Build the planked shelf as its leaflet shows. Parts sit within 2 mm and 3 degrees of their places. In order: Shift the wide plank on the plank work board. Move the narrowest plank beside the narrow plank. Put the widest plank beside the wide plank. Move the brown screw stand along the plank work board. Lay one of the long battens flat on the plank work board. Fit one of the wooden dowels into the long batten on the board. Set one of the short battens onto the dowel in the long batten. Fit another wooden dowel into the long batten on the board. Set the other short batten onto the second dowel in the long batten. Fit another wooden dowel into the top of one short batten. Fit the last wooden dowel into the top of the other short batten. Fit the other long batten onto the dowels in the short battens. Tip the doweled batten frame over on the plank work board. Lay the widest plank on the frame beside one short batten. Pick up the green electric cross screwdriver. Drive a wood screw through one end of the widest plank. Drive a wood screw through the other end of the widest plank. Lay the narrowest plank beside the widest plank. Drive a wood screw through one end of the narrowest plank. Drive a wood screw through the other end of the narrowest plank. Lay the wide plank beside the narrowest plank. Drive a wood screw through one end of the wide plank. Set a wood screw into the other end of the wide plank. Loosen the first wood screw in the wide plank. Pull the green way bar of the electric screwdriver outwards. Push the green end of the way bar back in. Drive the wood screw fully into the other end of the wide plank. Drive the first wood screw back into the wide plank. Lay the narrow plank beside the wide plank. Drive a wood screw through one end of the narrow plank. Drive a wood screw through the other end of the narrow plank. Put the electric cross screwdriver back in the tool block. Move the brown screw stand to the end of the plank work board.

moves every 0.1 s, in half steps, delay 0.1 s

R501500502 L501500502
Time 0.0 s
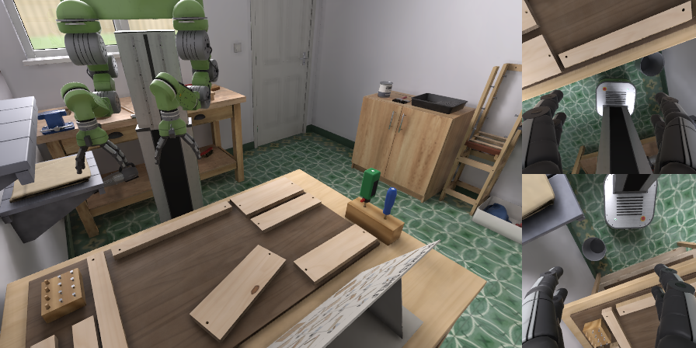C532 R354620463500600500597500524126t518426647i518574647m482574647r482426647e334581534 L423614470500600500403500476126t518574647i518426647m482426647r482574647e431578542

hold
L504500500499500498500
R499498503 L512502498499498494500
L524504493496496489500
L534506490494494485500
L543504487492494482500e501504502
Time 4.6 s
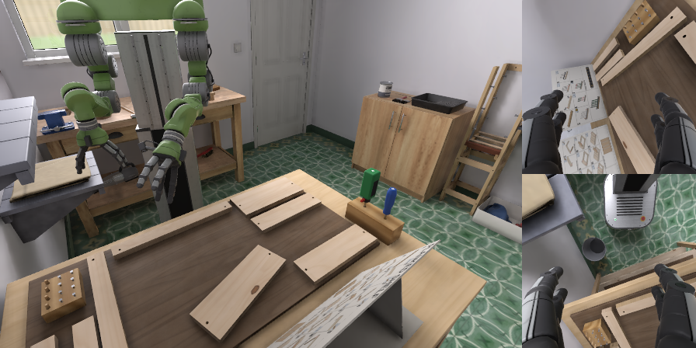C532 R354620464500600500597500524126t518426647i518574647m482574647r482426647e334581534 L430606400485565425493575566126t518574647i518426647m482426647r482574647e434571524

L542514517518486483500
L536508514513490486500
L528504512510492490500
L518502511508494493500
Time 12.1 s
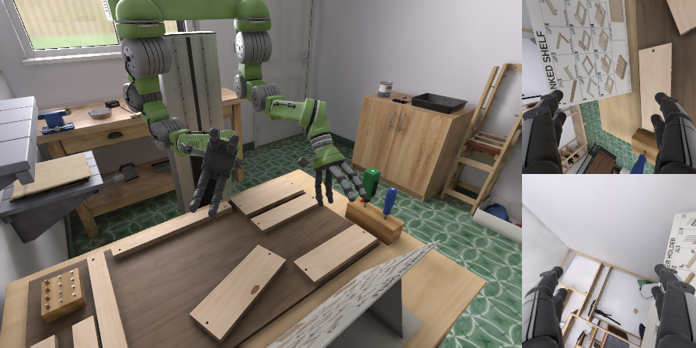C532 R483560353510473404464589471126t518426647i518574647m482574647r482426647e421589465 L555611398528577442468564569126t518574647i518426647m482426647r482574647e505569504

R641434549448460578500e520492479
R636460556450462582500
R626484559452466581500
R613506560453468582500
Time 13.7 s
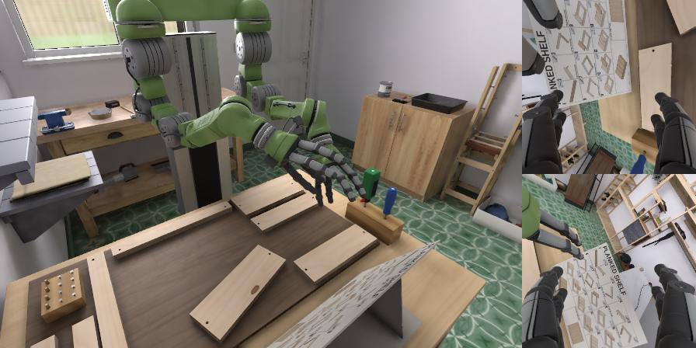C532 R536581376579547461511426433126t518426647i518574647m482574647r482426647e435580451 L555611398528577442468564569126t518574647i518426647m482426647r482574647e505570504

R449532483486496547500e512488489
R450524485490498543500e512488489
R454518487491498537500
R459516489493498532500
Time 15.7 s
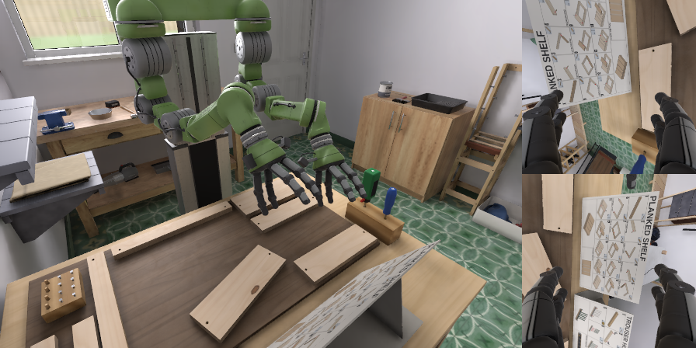C532 R516592370546577455554436446126t518426647i518574647m482574647r482426647e437575448 L555611398528577442468564569126t518574647i518426647m482426647r482574647e505570504

R470564503509498511500t500502500i500498500m500498500r500502500
R463580500512496516500t500509502i500486503m500486503r500514503
R457594501517496522500t500522503i500466503m500466503r500534503
R455598502519494526500t500501500i500499500m500499500r500501500
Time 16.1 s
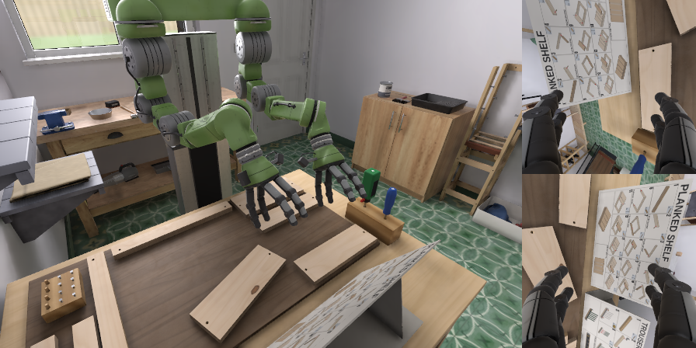C532 R510606370539584461561445443110t518435649i518561650m482561650r482439650e436578449 L555611398528577442468564569126t518574647i518426647m482426647r482574647e505570504

R455598502522494527500t500489496i500517495m500517495r500483495
R457598501523492528500
R456600500526492529500
R457600501526492529500
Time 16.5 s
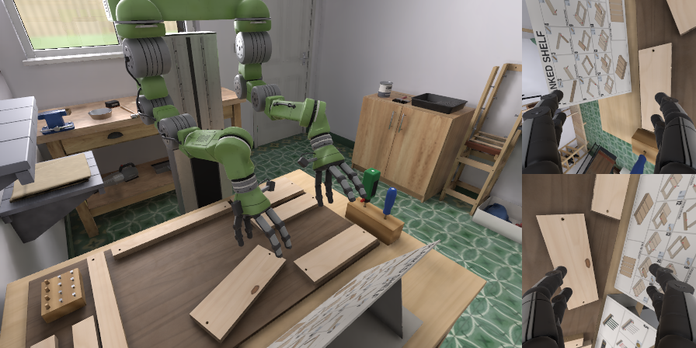C532 R501627371523595477573467439122t518430647i518568648m482568648r482432648e436579445 L555611398528577442468564569126t518574647i518426647m482426647r482574647e505570504

R455598502522494527500t500499500e521508460 Le502500499
R455596502521494525500e519510464
R460588502518494520500e515512466 Le501502497
R466574501512496514500
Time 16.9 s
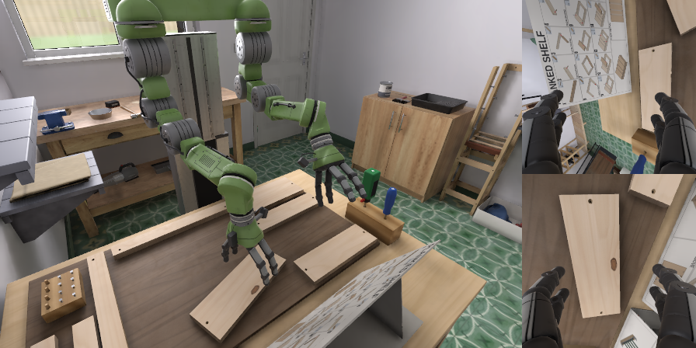C532 R492648371506600494579492440126t518429647i518571647m482571647r482429647e440580437 L555611398528577442468564569126t518574647i518426647m482426647r482574647e505570505

R473556501508498509500
R480542505506498506500
R489520504
R497506502
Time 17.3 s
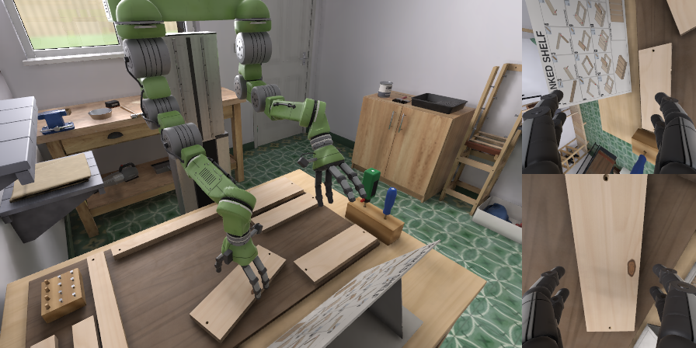C532 R486659372500600501581501441126t518429647i518571647m482571647r482429647e442582433 L555611398528577442468564569126t518574647i518426647m482426647r482574647e505570505

hold
hold
R499516503
R502532503
R502540503
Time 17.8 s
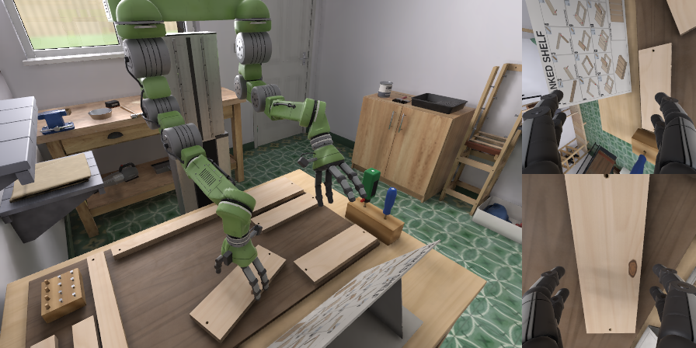C532 R486660371500600500581500441126t518429647i518571647m482571647r482429647e442582433 L555611398528577442468564569126t518574647i518426647m482426647r482574647e505570505

R501532502
R498520504499500498500
R499506503
hold
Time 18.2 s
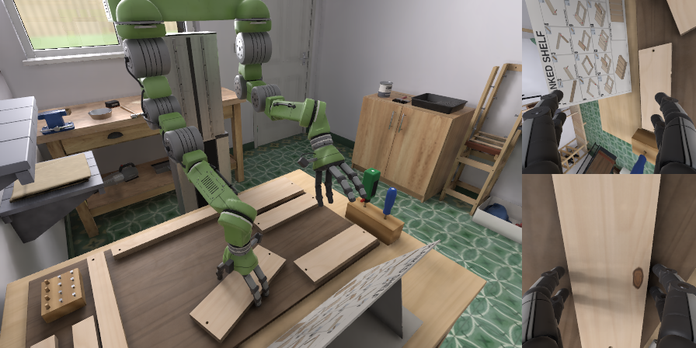C532 R487667372500600500581500441126t518429647i518571647m482571647r482429647e443584432 L555611398528577442468564569126t518574647i518426647m482426647r482574647e505570505

hold
Rt500503500i500497500m500497500r500503500
Rt500505500i500495500m500495500r500505500
Rt500505500i500495500m500495500r500505500
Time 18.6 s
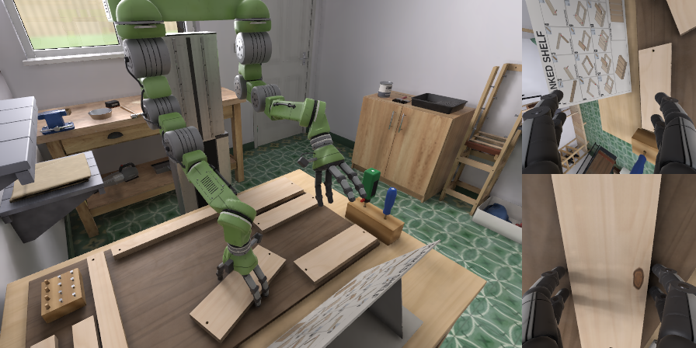C532 R487668372500600500581500441122t518431647i518569647m482569647r482431647e443584432 L555611398528577442468564569126t518574647i518426647m482426647r482574647e505570505

Rt500503500i500495500m500495500r500505500
Rt500502500i500495500m500495500r500505500
Rt500502500i500495500m500495500r500504500
Rt500503500i500496500m500496500r500504500
Rt500503500i500501500m500501500r500499500
Rt500504500m500501500
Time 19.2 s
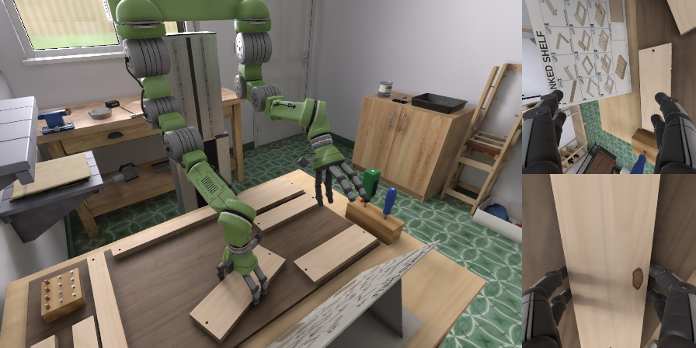C532 R487668372500600500581500441108t518437647i518561647m482561647r482438646e443584432 L555611398528577442468564569126t518574647i518426647m482426647r482574647e505570505

Rt500508501i500485502m500485502r500516502
Rt500528501i500454498m500455498r500546498
Rt500547495i500431484m500431484r500568485
Rt500552492i500426478m500426478r500574479
Ri500427479r500574479
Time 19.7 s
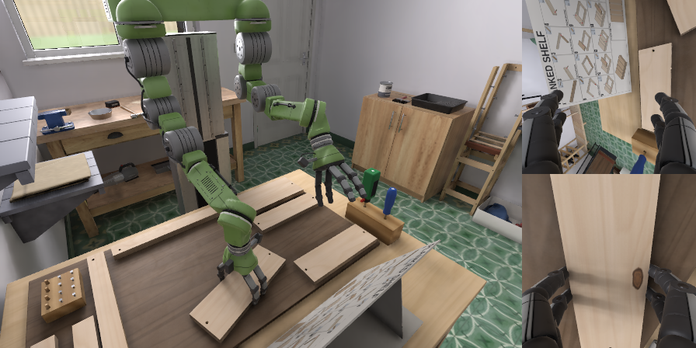C532 R487668372500600500581500441103t518440647i518559647m482559647r482440647e443584432 L555611398528577442468564569126t518574647i518426647m482426647r482574647e505570505

hold
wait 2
R498478501
R502460499498504501500
R514450480498516501500
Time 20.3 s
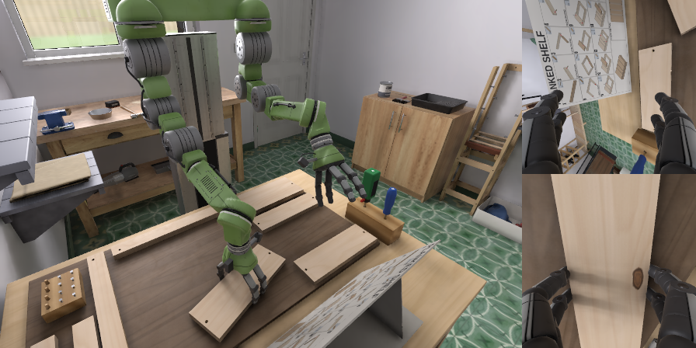C532 R487665372500600500581500441103t518440647i518559647m482559647r482440647e442584432 L555611398527577442468564570126t518574647i518426647m482426647r482574647e505570505

R528458464500530500500
R537476444500540500500
R538500442500540500500e550458430 Le502498496
R527522459499528498500e537480447 Le500498496
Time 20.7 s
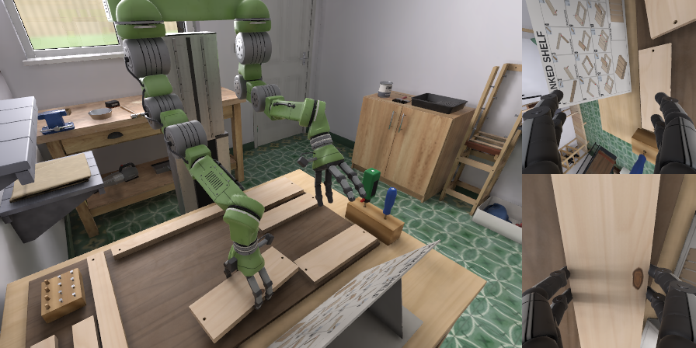C532 R492660363500600500566500425103t518440647i518559647m482559647r482440647e447577425 L555611398528577442468564569126t518574647i518426647m482426647r482574647e505570505

R511534482499516498500e522494469 Le502498496
R500534500e512498484
R498522504e507498489
R497510506
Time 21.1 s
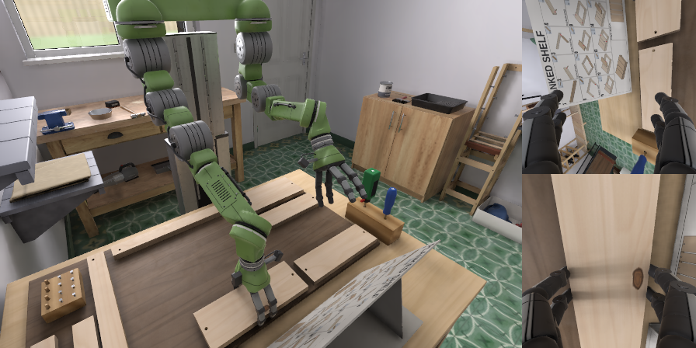C532 R495667359500600500557500418103t518440647i518559647m482559647r482440647e453574417 L555611398528577442468564570126t518574647i518426647m482426647r482574647e505570505

hold
hold
hold
hold
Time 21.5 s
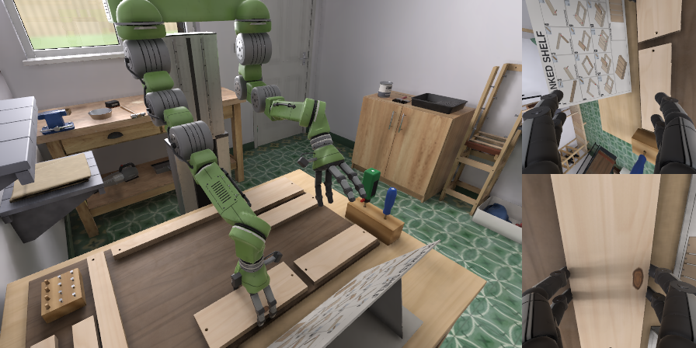C532 R495668359500600500558500418103t518440647i518559647m482559647r482440647e453574417 L555611398528577442468564569126t518574647i518426647m482426647r482574647e505570505

hold
R498498504t500537499i500445492m500445492r500555492
Rt500511501i500483501m500483501r500517501
Rt500499500i500501500m500501500r500499500
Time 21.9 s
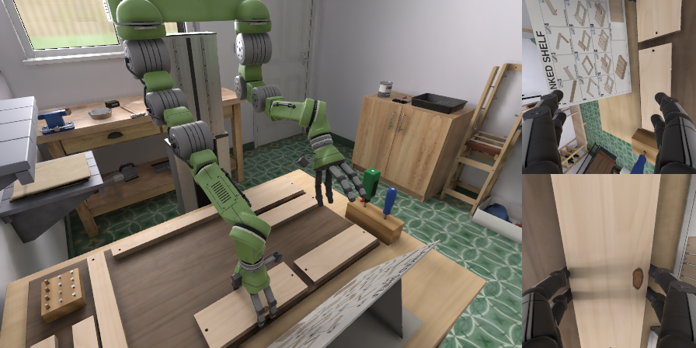C532 R495668359501600500558500418103t518440647i518559647m482559647r482440647e453574417 L555611398528577442468564569126t518574647i518426647m482426647r482574647e505570505

Rt500499500i500501500m500501500r500499500
Rt500499500i500501500m500501500r500499500
Rt500499500i500501501m500501501r500499501
Rt500493500i500506501m500506501r500494501
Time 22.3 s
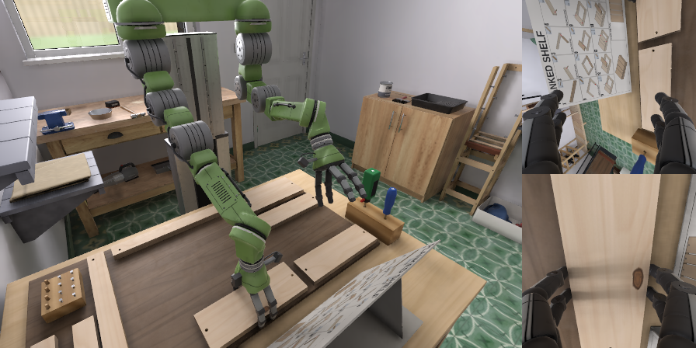C532 R495668359500600500558500418109t518437647i518562647m482562647r482437647e453574417 L555611398528577442468564569126t518574647i518426647m482426647r482574647e505570505

Rt500492499i500508500m500508500r500492500
Rt500496500i500505500m500505500r500495500
Ri500500499m500500499r500500499
Rt500502500
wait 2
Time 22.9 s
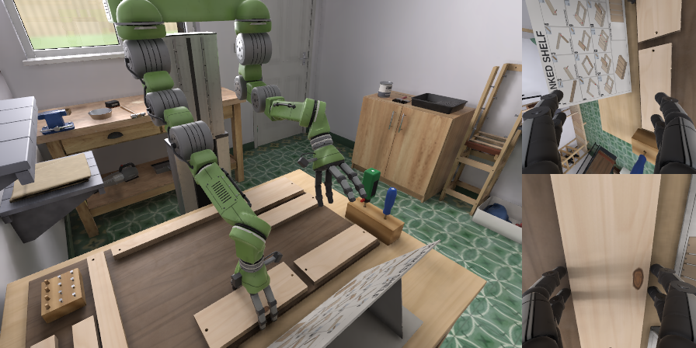C532 R495668359500600500558500418119t518432646i518567647m482567647r482432646e453574417 L555611398528577442468564569126t518574647i518426647m482426647r482574647e505570505

R499496503i500501500m500501500e505482493 L499500505t500499500i500501500m500501500r500499500
R499486503t500498500i500502500m500502500r500498500e502490499 L492512518503500501500t500494500i500506500m500506500r500494500
R499474503i500502500m500502500e495508507 L481526536506498503500t500489500i500512500m500512500r500488500e490520519
R498470504e491516512 L468546557512496509500t500489500i500511500m500511500r500489500
R498470504 L461556573516496512500t500491500i500511500m500511500r500489500
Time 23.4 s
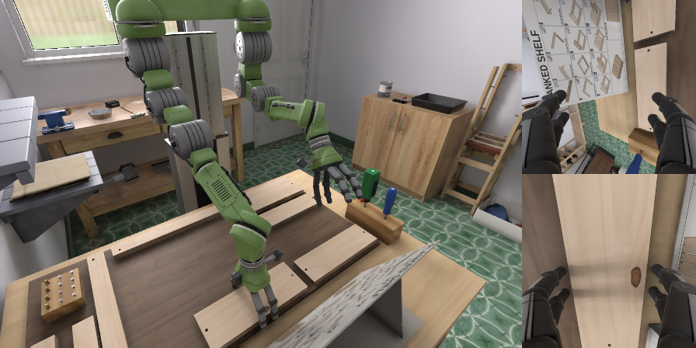C532 R495666359500600500558500418123t518431646i518569646m482569646r482430646e453574418 L554614401527578444467562571118t518567647i518433647m482433647r482567647e504572507

R498478504 L459564581522494515500t500494500i500504500m500504500r500496500
L456572585529494518500t500495500i500504500m500504500r500496500
L455572583531492519500t500500501i500507501m500507501r500493501
L455572583532492521500t500485502i500532499m500532499r500468499
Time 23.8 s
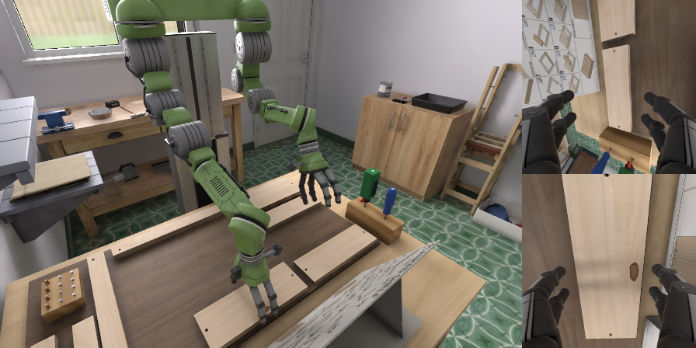C532 R495662359500600500558500418124t518430646i518570646m482570646r482430646e452575419 L546626417521588457458548577099t518557647i518442647m482442647r482558647e500575515

L456570585532492521500t500500499i500501499m500501499r500499499
L456570585533492518500t500491499i500509499m500509499r500491499
L454572586532490516500t500506498i500485499m500485499r500515499
L456570585530492515500
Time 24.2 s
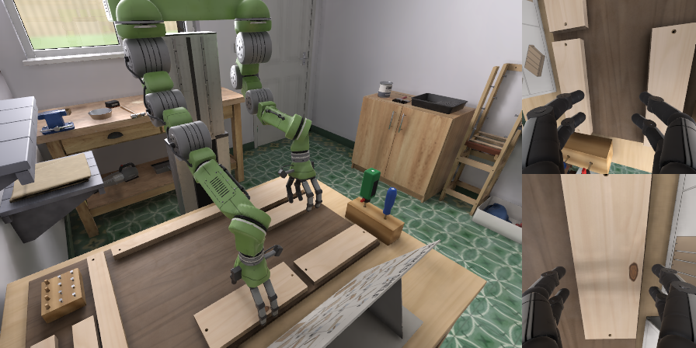C532 R495662359500600500558500418124t518430646i518570646m482570646r482430646e452575419 L536642435510597478449524583080t518551647i518455647m482455647r482545647e498577519

L459564578524494514500
L465556568519494510500
L472544553513496506500
L479532540509498504500
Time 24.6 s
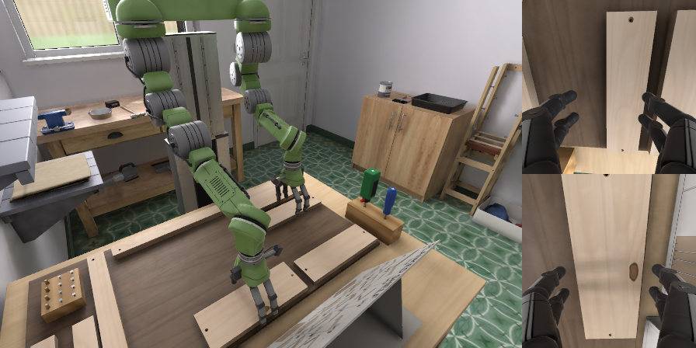C532 R495662359500600500558500418124t518430646i518570646m482570646r482430646e452575419 L528655451502600496443505582093t518555646i518446647m482446647r482554647e496578523

L490516522
hold
hold
L498498501
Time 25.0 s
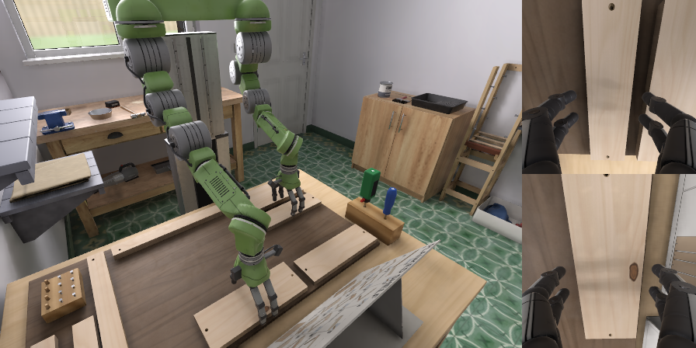C532 R495662359500600500558500418124t518430646i518570646m482570646r482430646e452575419 L526659456500600500443500582094t518555646i518445646m482445646r482555646e495578525

L498502501
L502516503e502514496
L505532504
L504540502
L501536502
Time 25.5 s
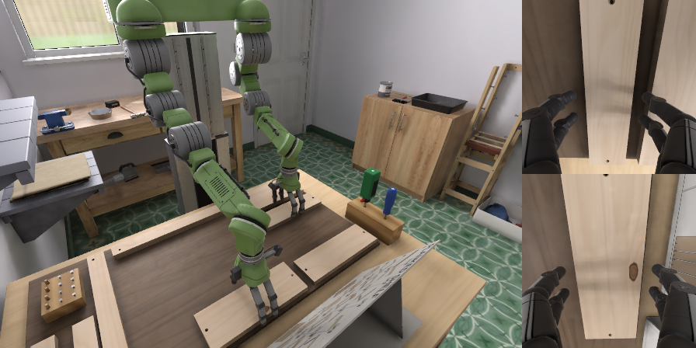C532 R495662359500600500558500418124t518430646i518570646m482570646r482430646e452576419 L526663456500600500443500582094t518555646i518445646m482445646r482555646e496581525

L499522503
L499508503
hold
hold
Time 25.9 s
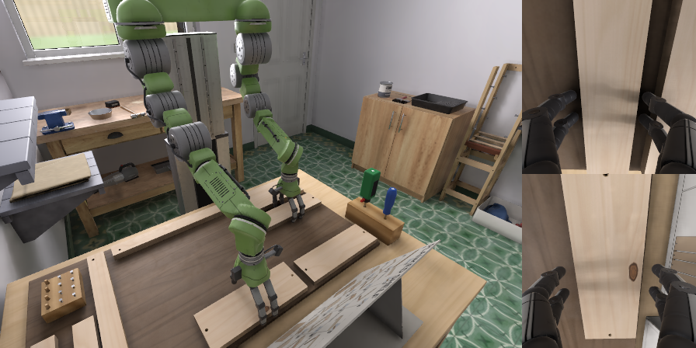C532 R495662359500600500558500418124t518430646i518570646m482570646r482430646e452576419 L526668457500600500443500582094t518555646i518445646m482445646r482555646e496583524

Lt500494500i500503500m500503500r500497500
Lt500492500i500505500m500505500r500495500
Li500505500m500505500r500495500
Lt500498500i500505500m500505500r500495500
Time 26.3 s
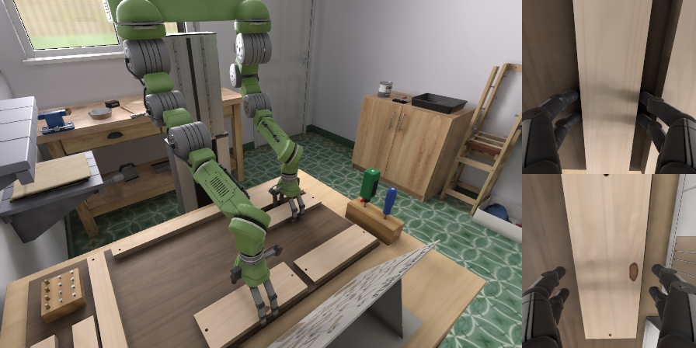C532 R495662359500600500558500418124t518430646i518570646m482570646r482430646e452576419 L526668457500600500443500582084t518549646i518449646m482449646r482551646e496583524

Li500505500m500505500r500495500
Li500505500m500505500r500495500
Lt500498500i500505500m500505500r500495500
Lt500497500i500505500m500505500r500495500
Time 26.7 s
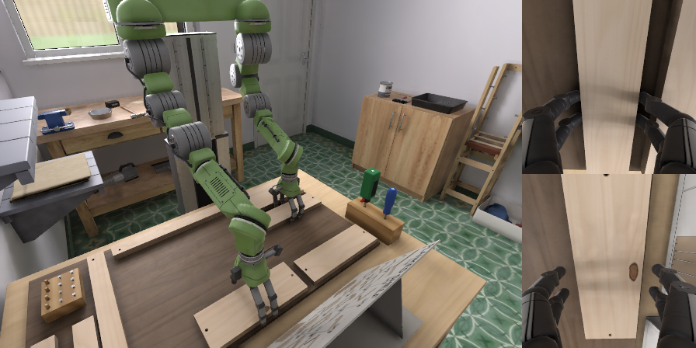C532 R495662359500600500558500418124t518430646i518570646m482570646r482430646e452576419 L526668457500600500443500582078t518548646i518454646m482454646r482546646e496583524

Lt500496500i500501500m500501500r500499500
Lt500501500i500501500m500501500
Lt500483498i500527496m500527496r500472496
Lt500464492i500552483m500552483r500448484
Lt500452483i500565468m500565468r500434468
Lt500453484i500563469
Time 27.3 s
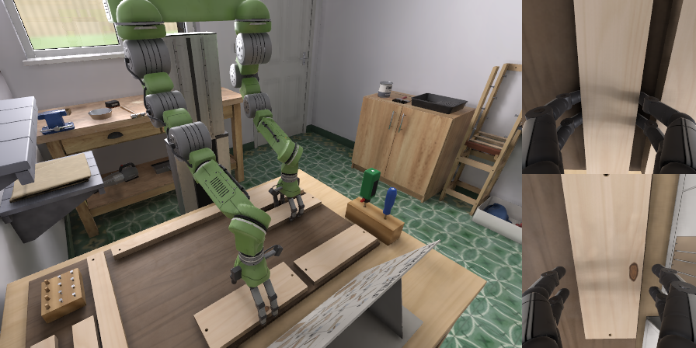C532 R495662359500600500558500418124t518430646i518570646m482570646r482430646e452576419 L526668457500600500443500582071t518544646i518458646m482457646r482544646e496583524

Lm500563469r500435469
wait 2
Re504484495 L498474501
Re504482495 L502452496e500492500
L517446470
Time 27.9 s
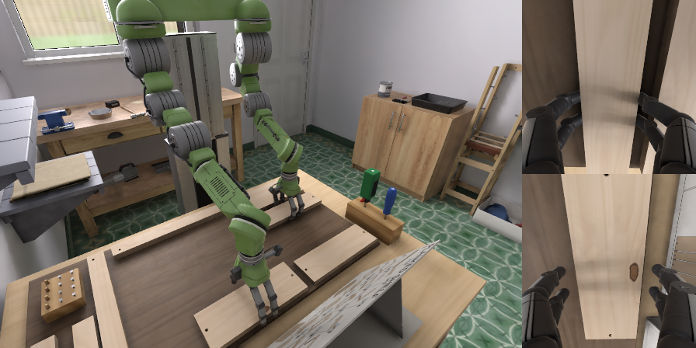C532 R495662359500600500558500418124t518430646i518570646m482570646r482430646e452575419 L526665456501600500443501582070t518544646i518457646m482457646r482544646e496582525

L533460444501500502500
L551476416
L560494404
L564502399
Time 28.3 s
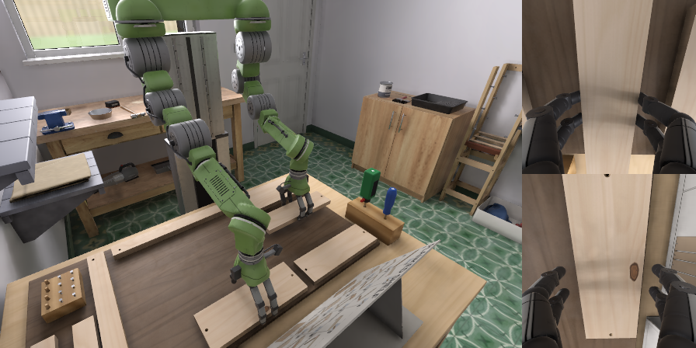C532 R495662359500600500558500418124t518430646i518570646m482570646r482430646e452574419 L534659444500600500443499582070t518544646i518457646m482457646r482544646e500581515

L564500399
L566492402
L568484406
L568478413
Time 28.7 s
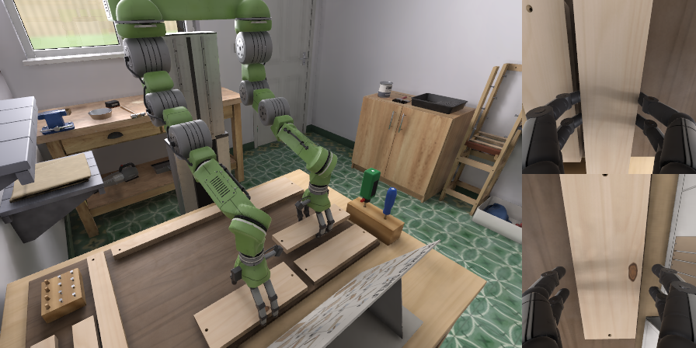C532 R495662359500600500558500418124t518430646i518570646m482570646r482430646e452574419 L548659423499600501443499582070t518544646i518457646m482457646r482544646e512579493

L560480424
L543502450
L525528474
L506540494
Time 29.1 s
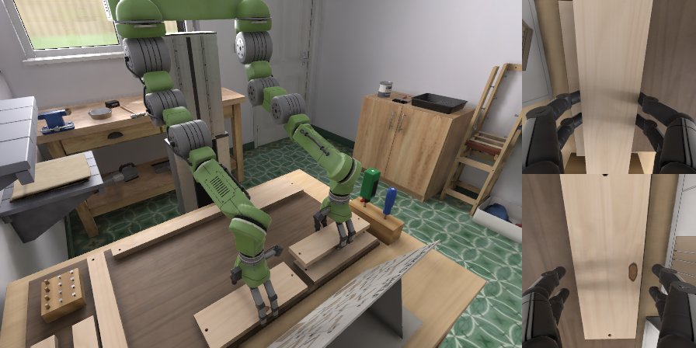C532 R495662359500600500558500418124t518430646i518570646m482570646r482430646e452574419 L559658409499600501443499582070t518544646i518457646m482457646r482544646e523571475

L500530500
L496516505
hold
L498498504499500498500
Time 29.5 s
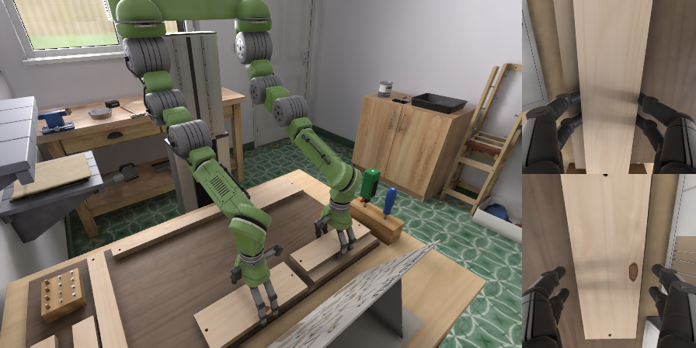C532 R495662359500600500558500418124t518430646i518570646m482570646r482430646e452574419 L559664408500600500443500582070t518544646i518457646m482457646r482544646e525572472

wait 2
L498500504t500464491i500552481m500552481r500448481
Lt500487499i500519498m500519498r500480498
Lt500501500i500500501m500500501r500500501
Lt500501500i500499500m500499500r500501500
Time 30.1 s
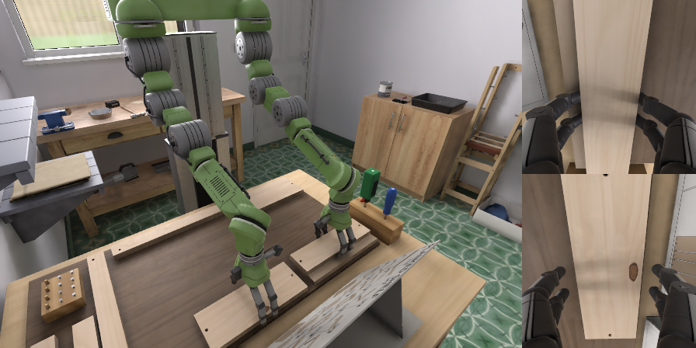C532 R495662359500600500558500418124t518430646i518570646m482570646r482430646e452574419 L559664408501600500442500582072t518544646i518456646m482456646r482544646e524572472

Lt500502500i500499500m500499500r500501500
Lt500501500i500499500m500499500r500501500
L499498503t500505500i500495500m500495500r500505500
Lt500505500i500493500m500494500r500506500
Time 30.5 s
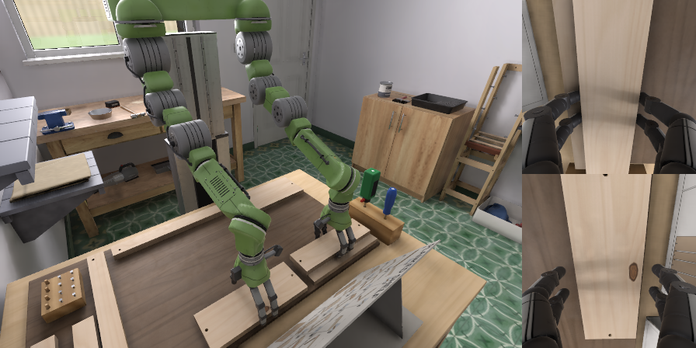C532 R495662359500600500558500418124t518430646i518570646m482570646r482430646e452574419 L559664409500600500443500582077t518547646i518454647m482454647r482547647e524572472

Li500493500r500504500
Lt500501501i500498500m500498500r500501500
hold
hold
Li500501500
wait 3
Rt500495498i500505498m500505498r500495498
Rt500484492i500516493m500516493r500484493
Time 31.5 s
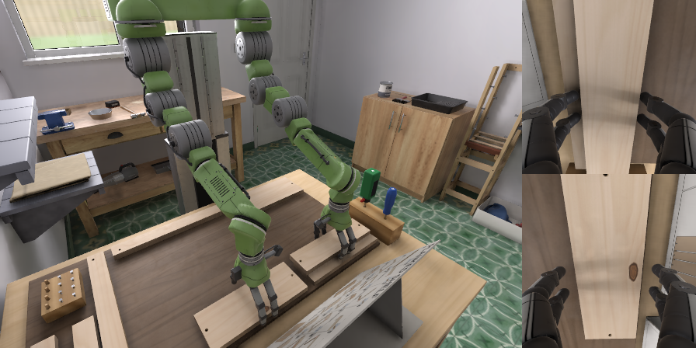C532 R495662359500600500558500418124t518430646i518570646m482570646r482430646e452574419 L559664408500600500443500582087t518552647i518449647m482449647r482552647e524572472

Rt500475486i500526487m500526487r500474487
Rt500476484i500526485m500527485r500474485
Rt500485488i500518488m500518488r500483488
hold
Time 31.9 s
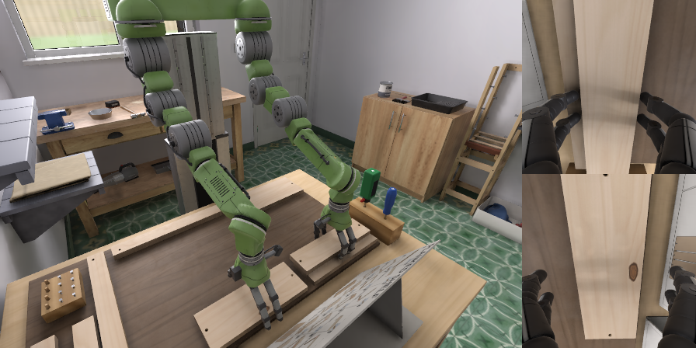C532 R495662359500600500558500418126t518406633i518594635m482594635r482406635e452574419 L559664408500600500443500582087t518552647i518449647m482449647r482552647e524572472

Rt500498498
hold
R499498505t500504503i500497502m500497502r500503502 L498494504t500501500i500499500m500499500r500501500
R500496528t500510509i500490506m500490506r500509506 L498476504
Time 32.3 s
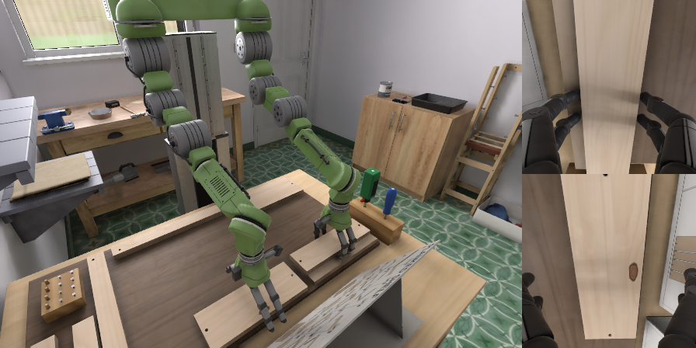C532 R495662359500600500558500418126t518399627i518602629m482602629r482399630e452574419 L559664408500600500443500582087t518552647i518449647m482449647r482552647e524572472

R503496554t500512510i500487508m500487508r500513508 L503454505500498500500e496510514
R507498588t500512510i500488508m500487509r500512508 L523434519500492500500m500499500
R508496611t500511508i500489508m500488508r500510507 L545426539500484500500
R508498627t500505503i500494504m500494504r500506504 L565424550500478500500e526492529
